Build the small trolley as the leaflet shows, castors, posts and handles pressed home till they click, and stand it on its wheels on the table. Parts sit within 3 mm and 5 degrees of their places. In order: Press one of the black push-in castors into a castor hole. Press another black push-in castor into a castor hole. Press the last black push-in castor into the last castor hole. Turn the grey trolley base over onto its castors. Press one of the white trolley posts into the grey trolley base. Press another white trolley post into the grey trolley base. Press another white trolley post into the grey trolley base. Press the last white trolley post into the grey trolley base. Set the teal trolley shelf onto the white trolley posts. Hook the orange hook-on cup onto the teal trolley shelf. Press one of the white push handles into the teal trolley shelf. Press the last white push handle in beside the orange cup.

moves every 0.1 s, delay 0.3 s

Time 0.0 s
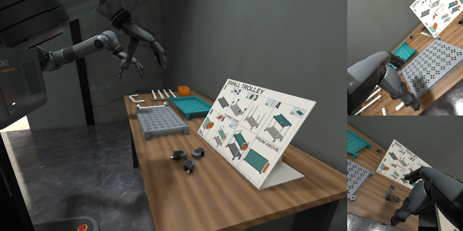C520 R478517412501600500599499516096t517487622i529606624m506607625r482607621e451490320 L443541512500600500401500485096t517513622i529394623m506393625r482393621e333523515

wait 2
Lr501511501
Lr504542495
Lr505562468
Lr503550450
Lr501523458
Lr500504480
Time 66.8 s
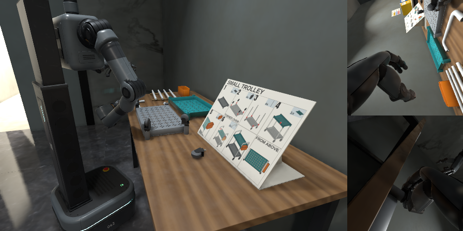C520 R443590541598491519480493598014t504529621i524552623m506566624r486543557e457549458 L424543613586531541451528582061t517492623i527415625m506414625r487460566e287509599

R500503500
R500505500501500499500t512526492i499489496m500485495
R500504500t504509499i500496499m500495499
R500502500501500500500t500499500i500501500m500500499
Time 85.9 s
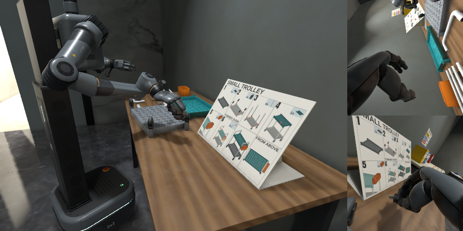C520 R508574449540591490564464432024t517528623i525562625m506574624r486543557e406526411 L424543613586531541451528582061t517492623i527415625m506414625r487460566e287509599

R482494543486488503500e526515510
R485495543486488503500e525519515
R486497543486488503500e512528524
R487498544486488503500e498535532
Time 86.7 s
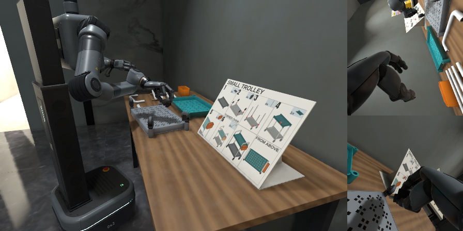C520 R493569485542584466583449477024t517528623i525562625m506574624r486543557e420541422 L424544613586531541451528582061t517492623i527415625m506414625r487460566e287509599

R493505545486488503500e504519535
R493505546486488503500e501516536
R492506546487488502500e505514535
R492506546487488502500e512511532
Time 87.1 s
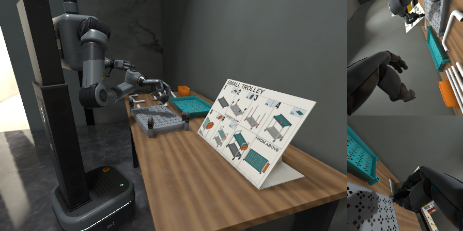C520 R488569504546577456587450503024t517528623i525562625m506574624r486543557e421552438 L424543613586531541451528582061t517492623i527415625m506414625r487460566e287509599

R493506545487488503500
R494506545486488503500
R493506545486488503500
R492505545487488503500e513502533
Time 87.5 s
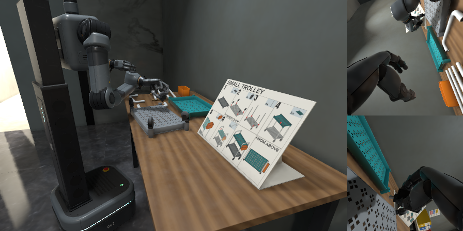C520 R486571522551570450586455525024t517528623i525562625m506574624r486543557e423559454 L424544613586531541451528582061t517492623i527415625m506414625r487460566e287509599

R492506544487488503500e516500532
R493506544487488502500e514499533
R494507542487488502500
R495512530491491502500
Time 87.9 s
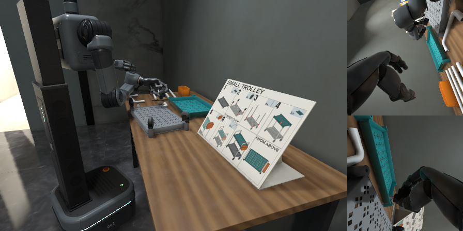C520 R482573544559559445580468551024t517528623i525562625m506574624r486543557e429561469 L424543613586531541451528582061t517492623i527415625m506414625r487460566e287509599

R497517516496495502500
R499513506499498501500
Rt506531487m500487496
Rt505528490i498481493m500489497r500500499
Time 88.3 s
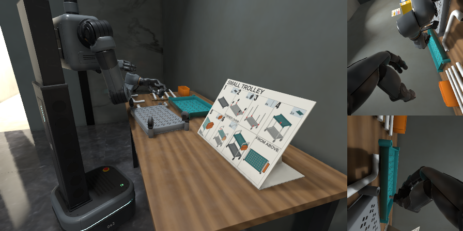C520 R480577561566551444571481568024t517528623i525562625m506574624r486543557e433560482 L424544614586531541451528582061t517492623i527415625m506414625r487460566e287509599

Rt504524492i499483494m500491498
hold
hold
hold
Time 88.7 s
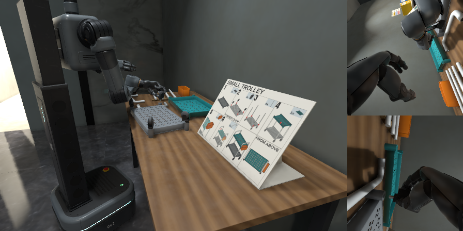C520 R480580562567550445570482569024t517528623i525562625m506574624r486543556e432560483 L424543613586531541451528582061t517492623i527415625m506414625r487460566e287509599

R500499499
hold
R500499500
hold
hold
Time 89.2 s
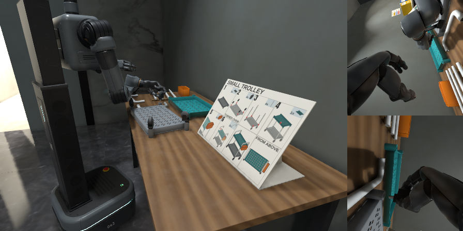C520 R480580562567551445570482569024t517528623i525562625m506575624r486543556e432560483 L424544613586531541451528582061t517492623i527415625m506414625r487460566e287509599

R499505502499500501500
R498509503499500502500
R499508502
R500506501
R500505500
R500504500
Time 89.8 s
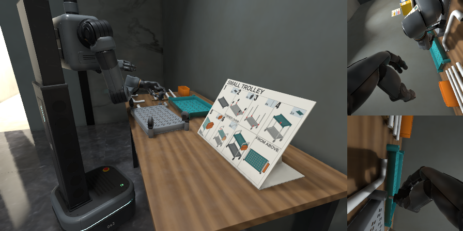C520 R479582563566551445571484569024t517528623i525562625m506575624r486543556e432560484 L424543613586531541451528582061t517492623i527415625m506414625r487460566e287509599

R500504500
R500504500
hold
hold
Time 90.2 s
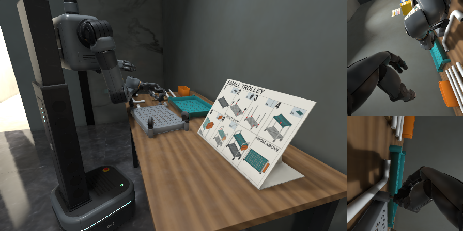C520 R479584563566551445571484569024t517528623i525562625m506575624r486543556e432560484 L424543613586531541451528582061t517492623i527415625m506414625r487460566e287509599

hold
R500504499
R500507499
R500508499
R500508499
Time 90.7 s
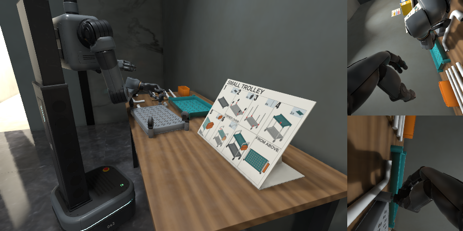C520 R479585563566551445571484569024t517527623i525562625m506574624r486543556e432560484 L424544613586531541451528582061t517492623i527415625m506414625r487460566e287509599

R500508499
R500509499t506528490i499482493m500489497r500500501
R501511498t507531488i498480492m500487496
R501513498t508534486i498479491m500485496
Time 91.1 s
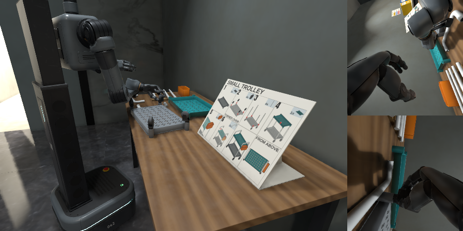C520 R479587563566551445570484569024t516527623i525561625m506575624r486543556e431560484 L424543613586531541451528582061t517492623i527415625m506414625r487460566e287509599

Rt509534486
Rt507534485i498481492m500484495
hold
hold
